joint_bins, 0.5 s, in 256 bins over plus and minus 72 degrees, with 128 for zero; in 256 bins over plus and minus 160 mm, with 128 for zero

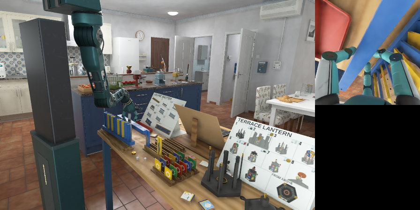R joints -30 14 81 -27 -65 -130, 478 185 103, 0 6 -100, -97 24 1, 41, tips 0 -40 152, 19 11 151, -21 12 150. Torso joints 837. Base. Camera -419 -825 589, 75 62 -25, 64 -77 2

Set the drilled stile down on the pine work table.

128 133 93 118 154 146 43 128 128 128 128 128 128 128 128 128 128 128 128 128
